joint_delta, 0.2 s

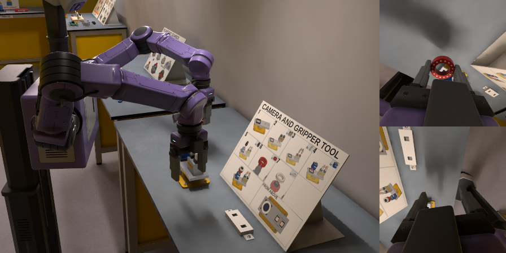R joints 166 41 14 115 -24 -80 111, 441 -300 151, 0 0 -100, -87 -50 0, 80. L joints 122 23 68 89 88 100 -112, 512 68 161, 0 0 -100, 65 -76 0, 57. Torso joints 694. Base. Camera 354 -1289 723, 8 91 -40, 100 -8 1

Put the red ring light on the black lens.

R500500500500500500500500 L523438546502524525561490 B500500500
